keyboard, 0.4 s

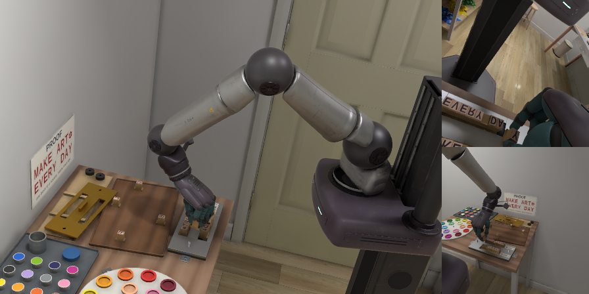R 72 940 1215, -1 100 0, 92 1 -39, 4, tips 15 34 124, 16 62 125, 7 45 64, -10 41 58, -22 41 52. Base. Camera 1005, 7 51 86, 99 -14 0

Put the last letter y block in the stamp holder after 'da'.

> d8 f21 s7 q5 x4
